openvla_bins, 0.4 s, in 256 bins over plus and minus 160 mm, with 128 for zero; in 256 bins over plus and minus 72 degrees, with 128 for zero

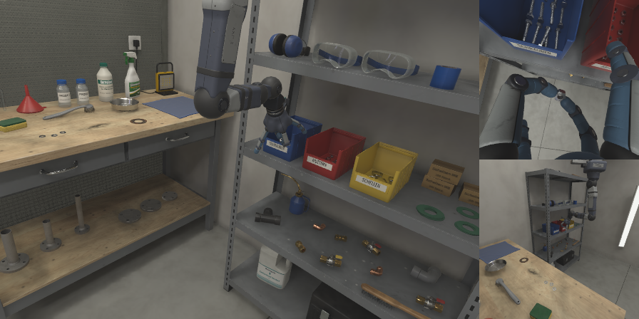R 159 -69 1190, 24 64 73, 32 66 -68, 13, tips 0 -15 132, 94 0 143, 0 14 132, -103 0 138. Base. Camera 537, 9 -90 -42

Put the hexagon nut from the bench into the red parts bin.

128 128 128 128 128 128 0 128 128 128 128 128 128 128 128 128 128 128 128 87 74 125
